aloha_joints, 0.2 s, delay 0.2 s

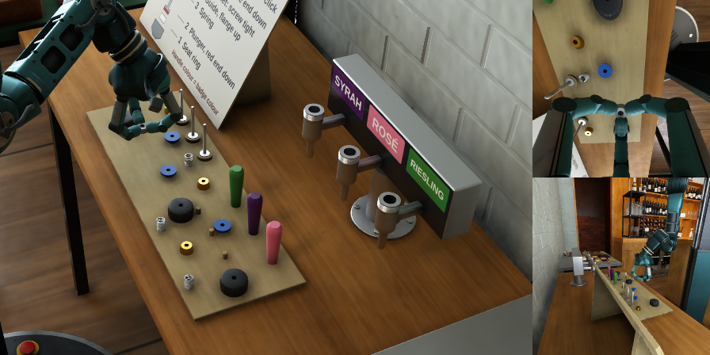R joints -79 -8 115 -36 -90 -117, 194 260 81, -1 0 -100, -98 -19 1, 13, tips 0 -15 136, 13 7 135, -13 7 135. Torso joints 777. Base. Camera 709 -799 1010, -20 72 -66, 95 30 4
[-1.386, -0.131, 2.005, -0.635, -1.576, -2.042, 0.09, 0.000, -0.015, 0.136, 0.013, 0.007, 0.135, -0.013, 0.007, 0.135, 0.777, 0.000, 0.000, 0.000]

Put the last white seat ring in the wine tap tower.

[-1.049, -0.043, 2.105, -0.562, -1.612, -2.333, 0.00, 0.000, -0.011, 0.133, 0.007, 0.004, 0.132, -0.007, 0.004, 0.132, 0.777, 0.000, 0.000, 0.001]
